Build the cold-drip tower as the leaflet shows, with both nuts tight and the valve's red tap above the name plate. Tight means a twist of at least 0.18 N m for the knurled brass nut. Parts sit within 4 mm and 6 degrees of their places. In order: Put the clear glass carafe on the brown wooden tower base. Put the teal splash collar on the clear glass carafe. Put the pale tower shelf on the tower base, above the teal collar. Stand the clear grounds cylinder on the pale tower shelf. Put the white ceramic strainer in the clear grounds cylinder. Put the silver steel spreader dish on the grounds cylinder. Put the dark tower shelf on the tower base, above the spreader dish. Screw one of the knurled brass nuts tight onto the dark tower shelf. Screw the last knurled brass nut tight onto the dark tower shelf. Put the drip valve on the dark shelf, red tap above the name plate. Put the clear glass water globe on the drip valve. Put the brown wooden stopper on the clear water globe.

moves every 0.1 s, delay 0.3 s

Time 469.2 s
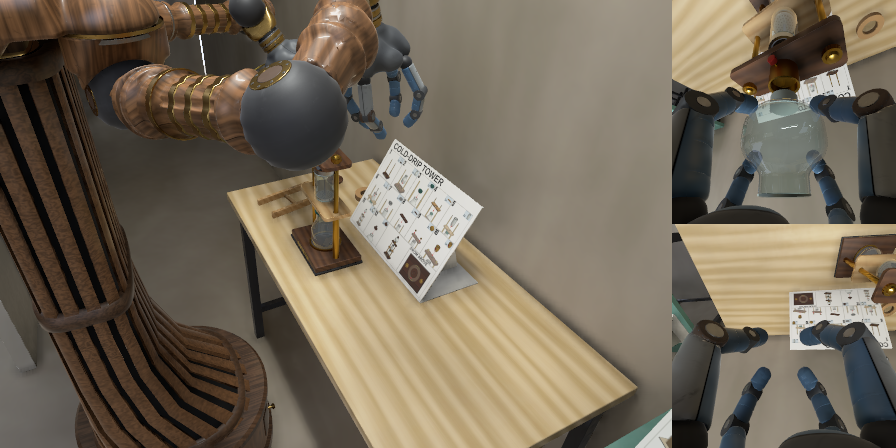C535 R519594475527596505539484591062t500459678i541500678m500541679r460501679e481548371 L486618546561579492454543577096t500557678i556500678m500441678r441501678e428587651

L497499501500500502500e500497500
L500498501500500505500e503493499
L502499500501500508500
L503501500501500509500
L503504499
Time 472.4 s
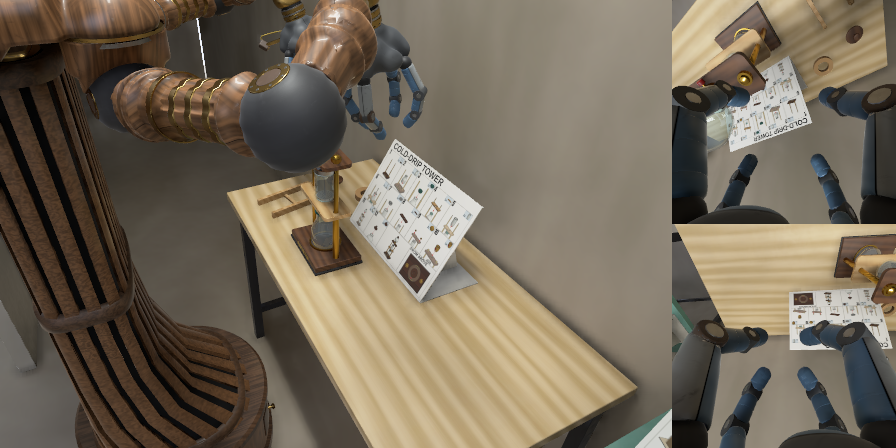C535 R519594475527596505539484591062t500459678i541500678m500541679r460501679e481549371 L486616583535594495445524580119t500570678i569500678m500431678r431501679e401576667

L504540532514512497500e481521504
L504540532514512497500
L503541532514511497500
L503542531513511497500
L502542530511512498500
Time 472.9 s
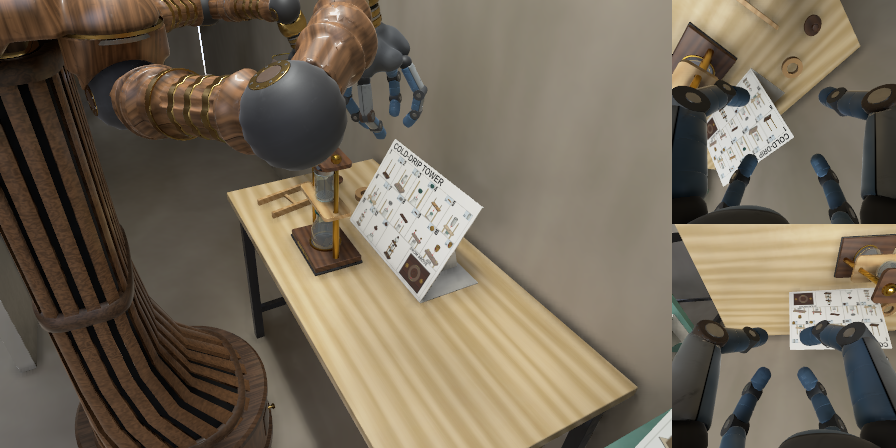C535 R519594475527596505539484591062t500459678i541500678m500541679r460501679e481548371 L490635603540591509464506593119t500570678i569500678m500431678r431501679e390585670

L502542529510511500500e486509501
L503543528507510503500e493506500
L503544528504509506500e498502500
L503544527502509508500e502504499
L503544526502509508500e507504498
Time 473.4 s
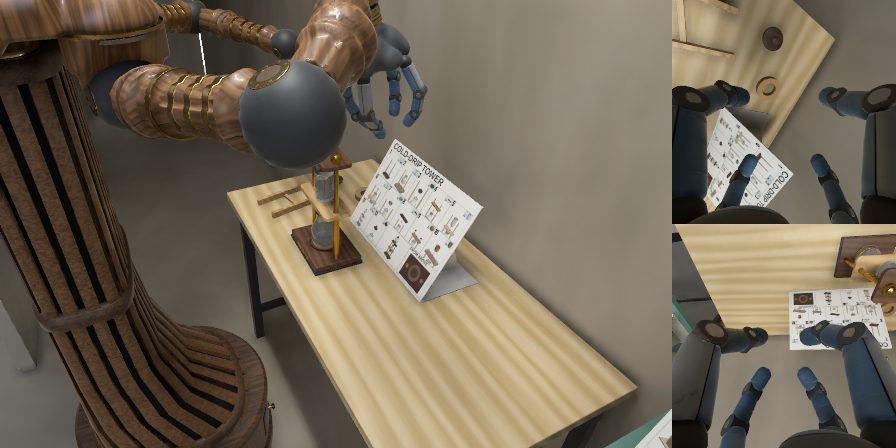C535 R519594475527596505539484591062t500459678i541500678m500541679r460501679e481548371 L492659620545587519486486598120t500570678i569500678m500431678r431501679e379591672

L503545525502509508500
L502544525503509508500
L502542523503509508500
L501539520502508507500
L501536515502505505500
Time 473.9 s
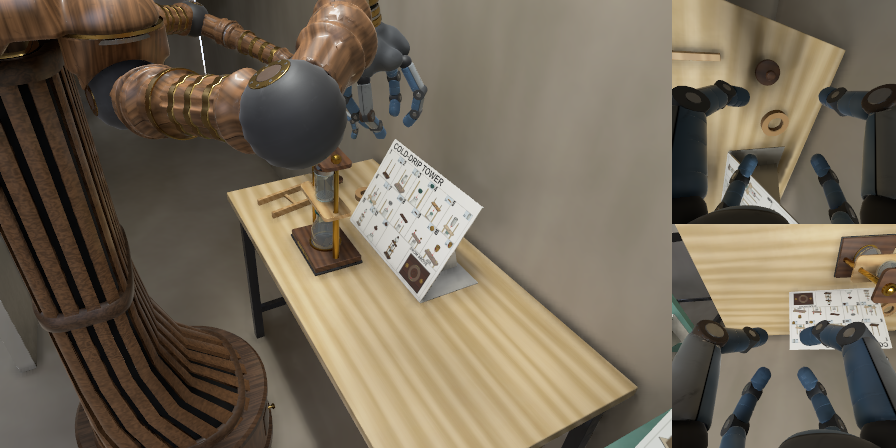C535 R519594475527596505539484591062t500459678i541500678m500541679r460501679e481548371 L494684636535592517506480598120t500570678i569500678m500431678r431501679e380593671

L500532510501502502500
L499524504
L499515501
L499507499
hold
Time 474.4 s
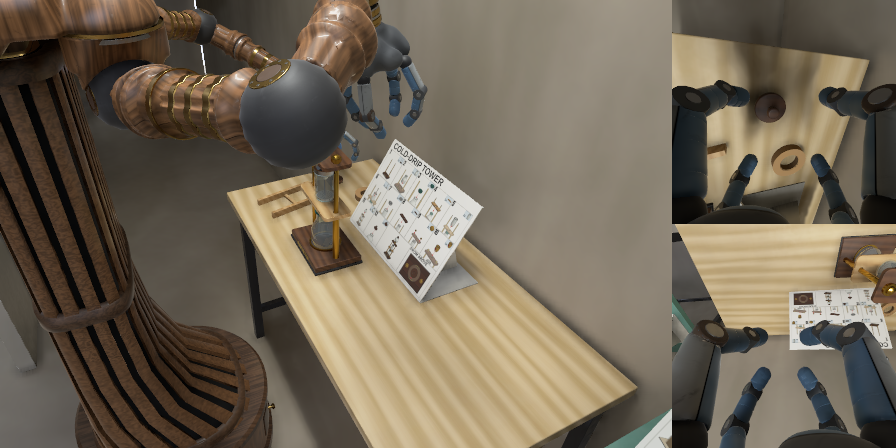C535 R519594475527596505539484591062t500459678i541500678m500541679r460501679e481548371 L495706645527595516520478595120t500570678i569500678m500431678r431501679e386599668

hold
L499499500
hold
L499501500t500494500i494500500m500506500r506499500
L499505500t500489500i489500500m500511500r511499500
L499512499t500488500i488500500m500512500r512500500
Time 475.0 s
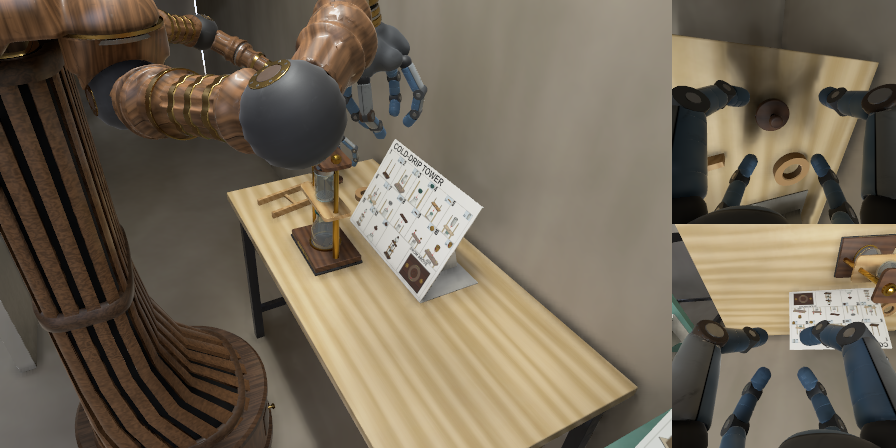C535 R519594475527596505539484591062t500459678i541500678m500541679r460501679e481548371 L495711646527595516520478595120t500570678i569500678m500431678r431501679e386602668

L499518499t500489500i488500500m500512500r512500500e506508496
L500518499t500489500i489500500m500512500r512500500e507510495
L500513500t500489500i489500500m500512500r512500500e505509496
L499508500t500489500i489500500m500511500r512500500
Lt500489500i489500500m500511500r512500500
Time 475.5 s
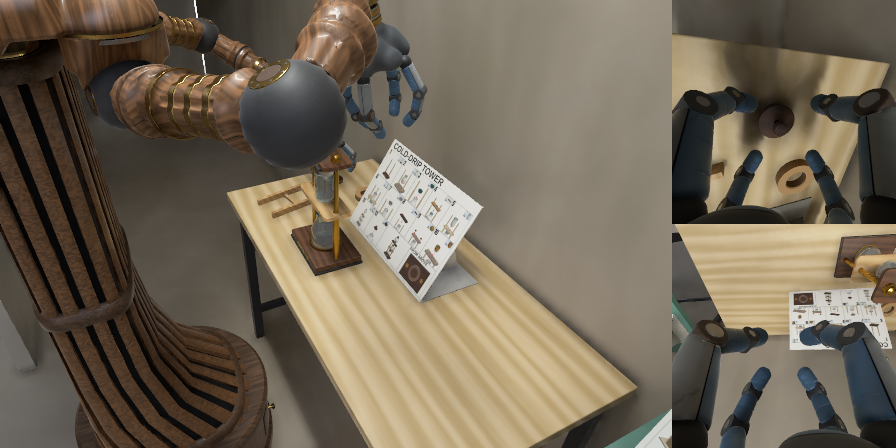C535 R519594475527596505539484591062t500459678i541500678m500541679r460501679e481548371 L495717646527595516520478596093t500556678i556500678m500444679r444500679e387604667

Lt500489500i489500500m500511500r512500500
Lt500489500i489500500m500512500r512500500
Lt500489500i489500500m500512500r512500500
L499499500t500489500i489500500m500512500r511500500
Lt500496500i495500500m500505500r505500500
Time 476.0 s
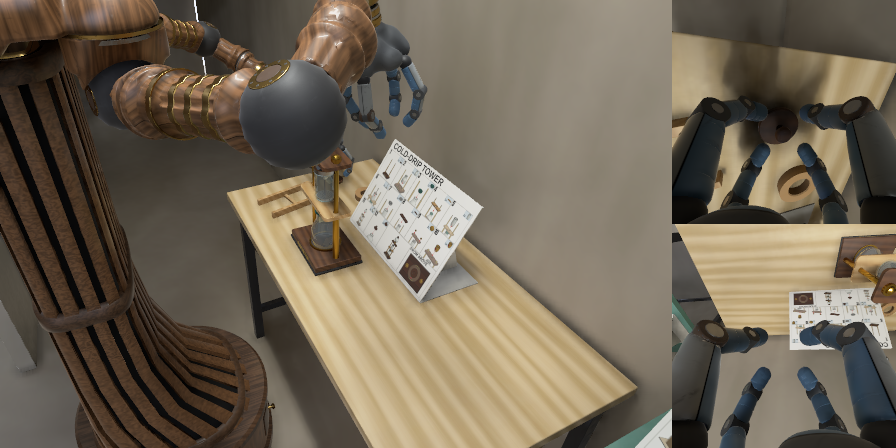C535 R519594475527596505539484591062t500459678i541500678m500541679r460501679e481548371 L495720646527595516520478595059t500539678i540500679m500460679r461500679e388607666

Lt500496500i495500500m500505500r505500500
Lt500492500i492500500m500509500r508500500
Lt500489500i488500500m500512500r512500500
Lt500489500i488500500m500512500r511500500
Lt500498498i497500498m500505497r504500497
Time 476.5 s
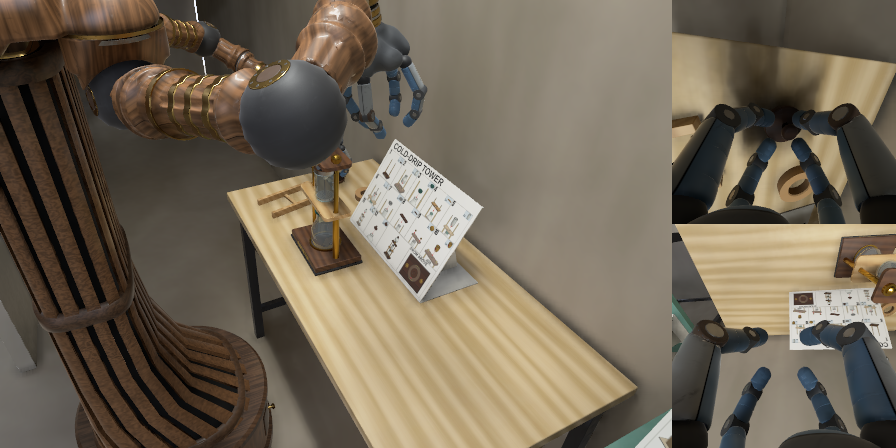C535 R519594475527596505539484591062t500459678i541500678m500541679r460501679e481548371 L495720646527595516520478595036t500528679i529500679m500472679r473500679e388607666

Lt500495495i494500494m500509493r509501493
hold
L499496500t500492497i492500497m500509496r510501496
L499489500i491500498m500509498
L498477498t500492498m500509497r510500497
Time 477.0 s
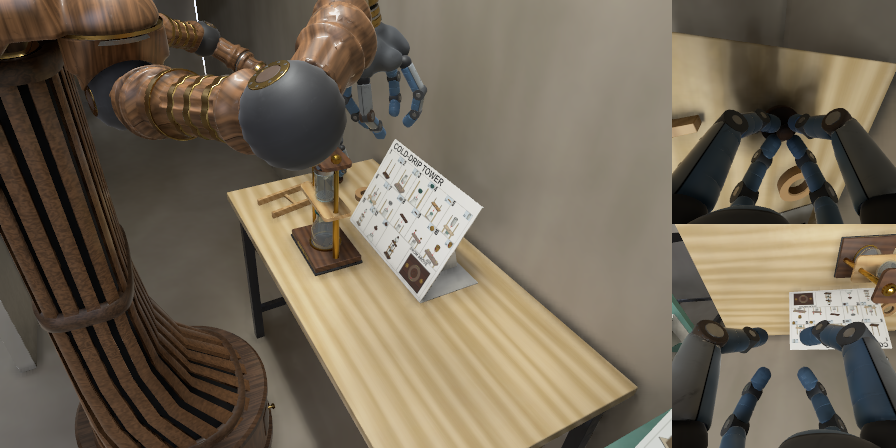C535 R519594475527596505539484591062t500459678i541500678m500541679r460501679e481549371 L495720646527595516520478596019t500520677i520500677m500482677r482500677e388607666

L498465495i491500496
L497456489500502500500i490500495m500510495r511500495
L496452481500505501500t500491496i489500494m500512494r512501494
L495451475500506501500t500490495i487500493m499513493r514501492e503469506
L495451473500505501500m499514493e506470504
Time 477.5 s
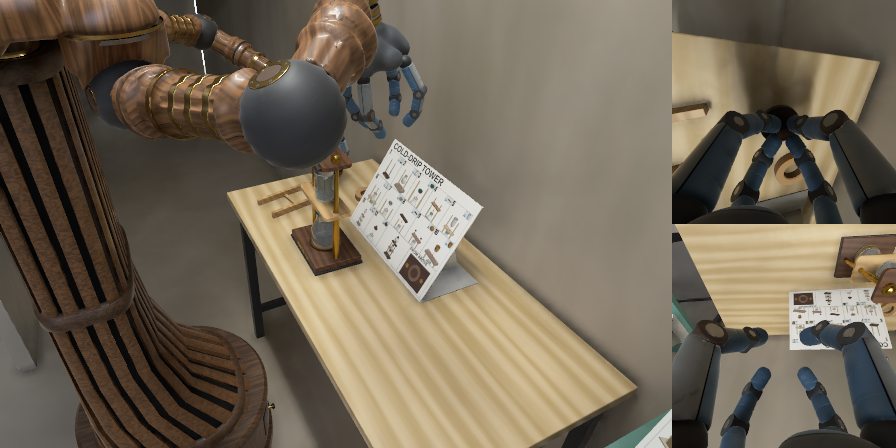C535 R519594475527596505539484591062t500459678i541500678m500541679r460501679e481548371 L495708644527595516520478595016t500519679i519500678m500483678r483499678e386602668

L495452473499505501500e505471503
L494452473499506501500e505472502
L494452473500506501500r514500492e507470501
L495452472499505501500
L496452471499505501500
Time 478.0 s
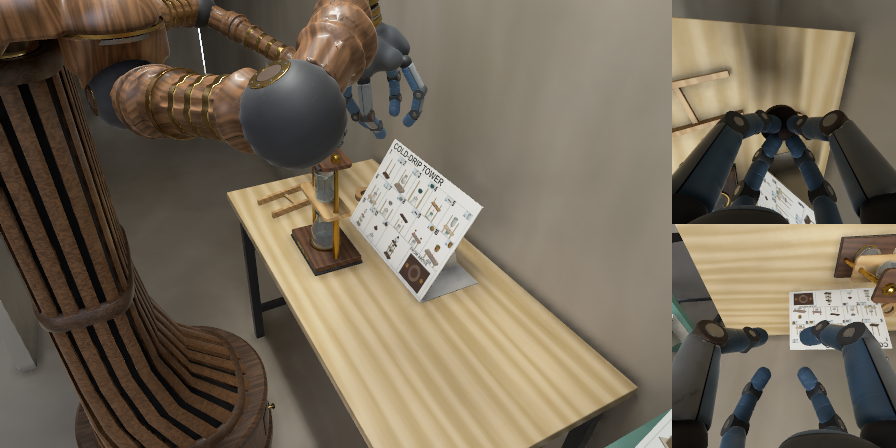C535 R519594475527596505539484591062t500459678i541500678m500541679r460501679e481548371 L492682631528595514530478593016t500519679i518500678m500483678r483500678e386586671

L496453471499506501500
L497453470499507501500
L498453469500507501500e514471495
L498453468500506500500e514470494
L499453468499506500500e514474493
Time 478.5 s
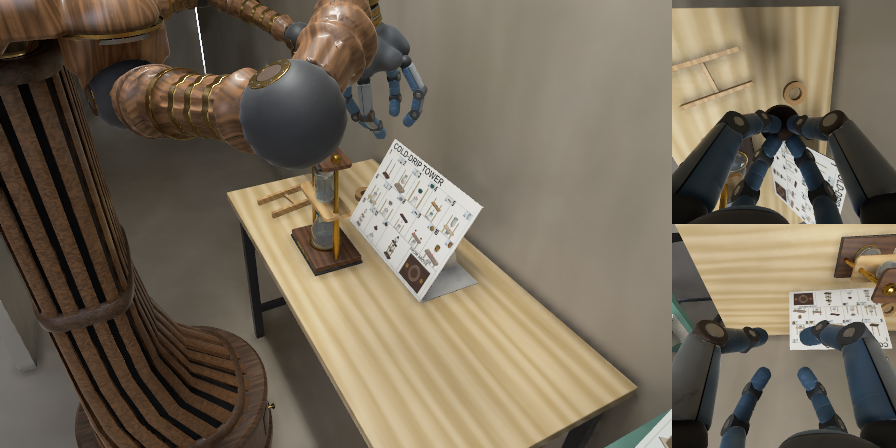C535 R519594475527596505539484591062t500459678i541500678m500541679r460501679e481548371 L490656615529595510540478589016t500519679i518500678m500483678r483499678e388570671

L499455467499506501500e517474491
L499456466499507501500
L499458463500507500500
L498459462500507500500
L498461460499508500500e522477485
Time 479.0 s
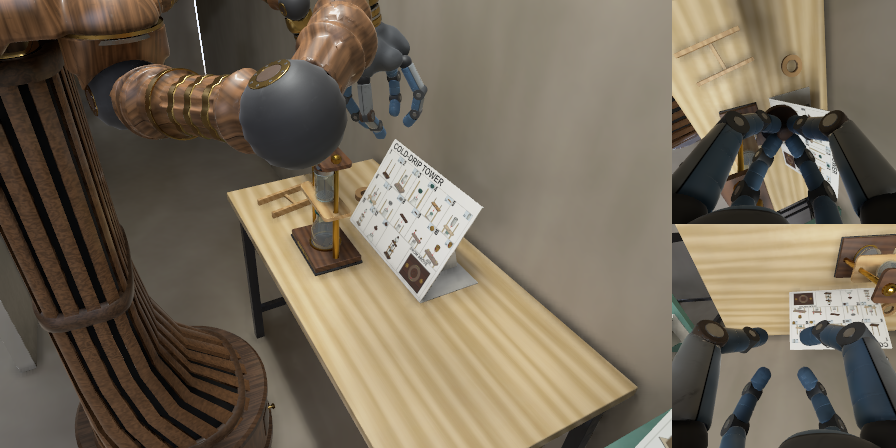C535 R519594475527596505539484591062t500459678i541500678m500541679r460501679e481548371 L489631598529595507550478584016t500519679i518500678m500483678r483499678e395554668

L498462459499509500500
L498464457499509500500
L497466456499509500500
L497467457500509499500e525482479
L497467456500509499500t500490494i487501493e527485478
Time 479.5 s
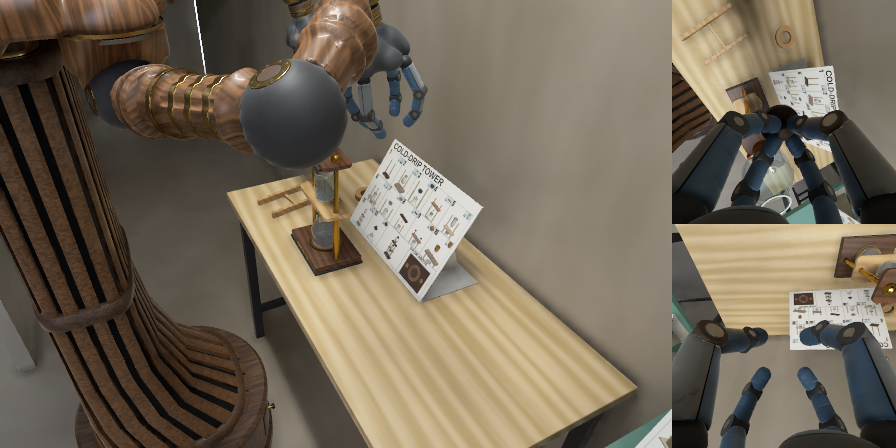C535 R519594475527596505539484591062t500459678i541500678m500541679r460501679e481548371 L488609576530595502562478575016t500519679i518500678m500483678r483499678e406541661

L497469459499509500500e531502481
L497472464499508500500t500491495i488501494m500512493r512500493e530506482
L498484474499506500500t500490495i487501493m500513492r514500493
L498498485
L497505494
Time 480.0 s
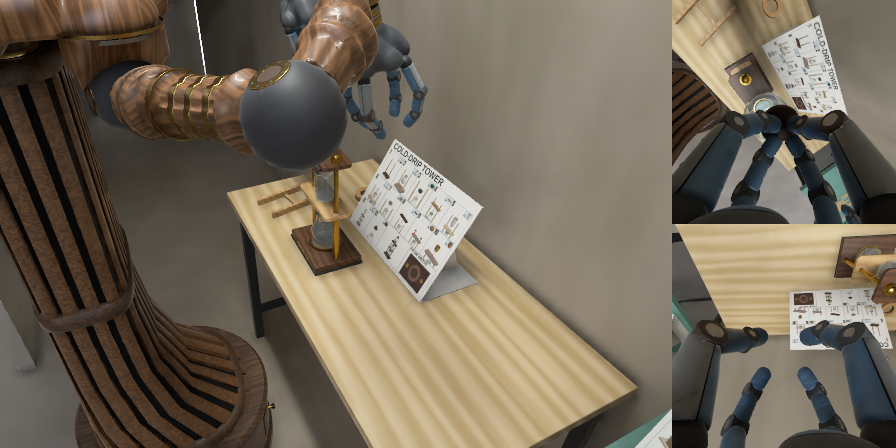C535 R519594474527596505539484591062t500459678i541500678m500541679r460501679e481548371 L487592552531595497574478564016t500519678i518500678m500483678r483499678e420534649

Lm499513493
hold
hold
L499500501500500499500
L498504500501500498500
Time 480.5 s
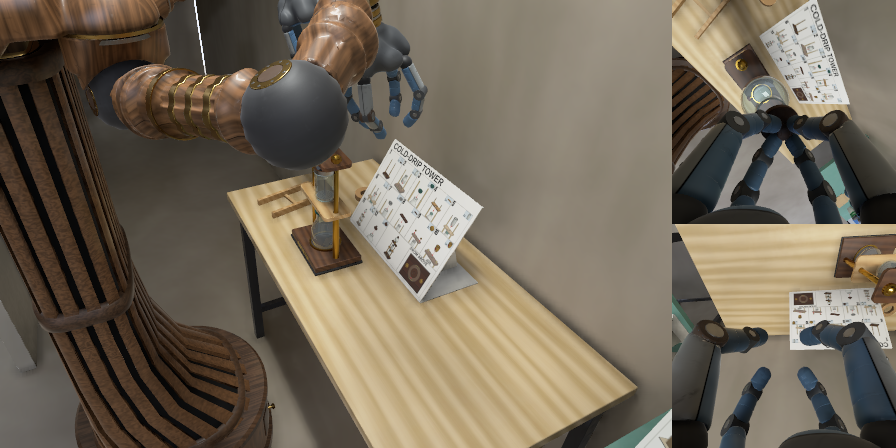C535 R519594475527596505539484591062t500459678i541500678m500541679r460501679e481548371 L487590546531595496576478561016t500519679i518500678m501483678r483499679e427534645

L497508499501500496500
L497515499501500493500
L496520499501500492500
L496516499501500494500e500504501
L497510500e500501500
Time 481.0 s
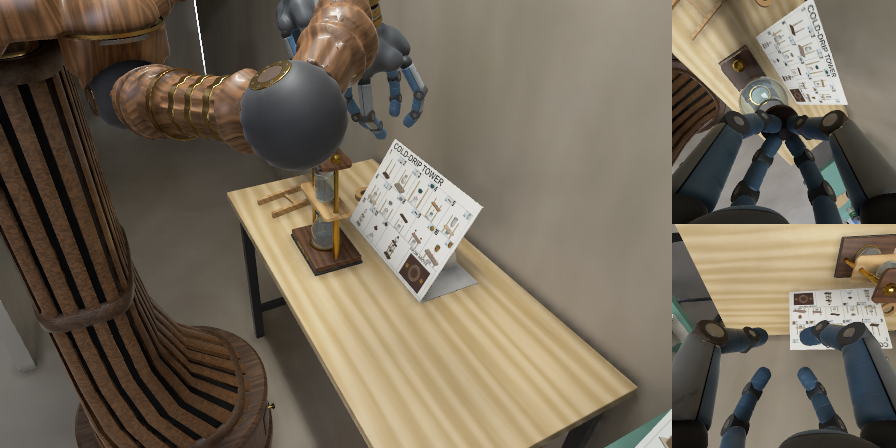C535 R519594475527596505539484591062t500459678i541500678m500541679r460501679e481548371 L487593545535594497575474561016t500519679i518500678m501483678r483499679e427535645

L497505501
L496502501500500501500
L496500501500500503500
L498499500500500505500
L501500500501500507500
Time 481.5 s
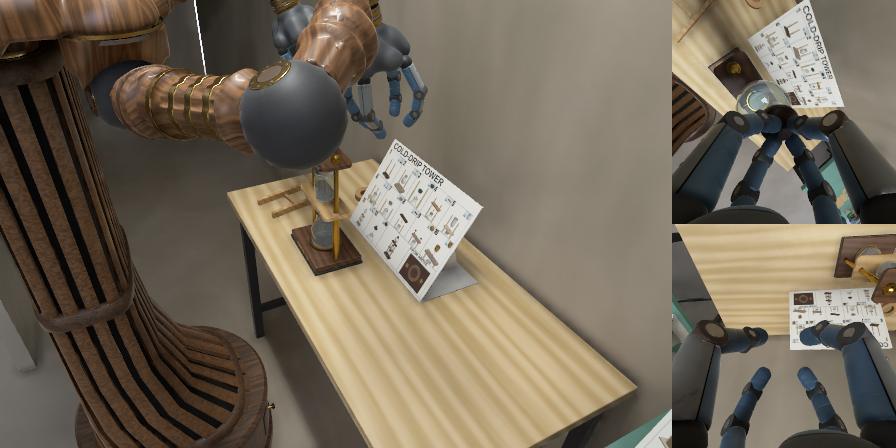C535 R519594475527596505539484591062t500459678i541500678m500541679r460501679e481548371 L486600545541591498573468561016t500519679i518500678m501483678r483499679e426536646

L502502500501500509500
L502503500501500506500
L502503500
hold
Lt501491495i489501494m499510494r512501493
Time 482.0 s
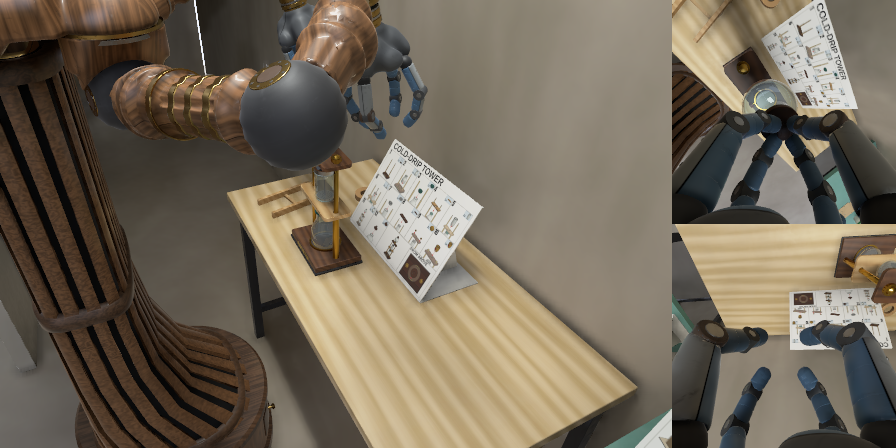C535 R519594475527596505539484591062t500459678i541500678m500541679r460501679e481548371 L487601545530595499576477560016t500519679i518500678m501483678r483499679e429537644

Lt501490494i487501493m499512493r513501492
L499501501t501493496i491501495m499508496r510501495
Lt501494497i493500496m499506497r507501496
Lt500498499i498500499m500502499r503500499
Lt500501500i501500500m500499500r499500500
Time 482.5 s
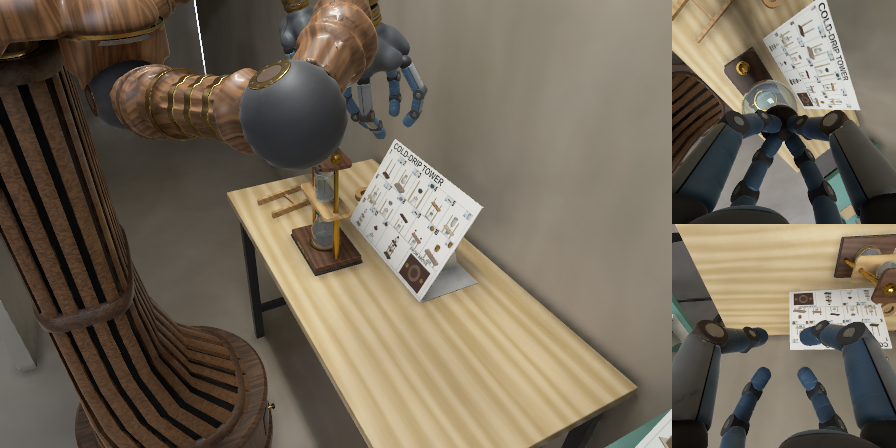C535 R519594475527596505539484591062t500459678i541500678m500541679r460501679e481548371 L487602545530595499576477560016t500519678i518500678m501483678r483499678e430537643

Lt500501500i501500500m500499500r499500500
L498499501t500502500i502500500m500498500r498500500
L499494500t500502500i502500500m500498500r498500500
L498487501t500505500i505500500m500494500r493500500
L496477505t500504500i505500500r494500500e493490502
L494470512i504500501m500495501e486488506
L490475527e475495517
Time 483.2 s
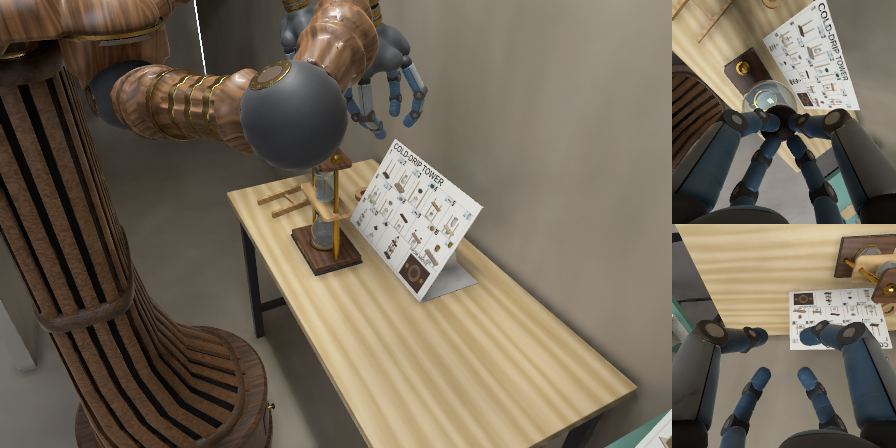C535 R519594475527596505539484591062t500459678i541500678m500541679r460501679e481548371 L487601545530595499576477560021t500522679i521500678m501481678r481499679e430537643

L485486542e464505528
L482492549e459512532
L481494549m499499500e458515530
L483495544e461512524
L486496536e467511519
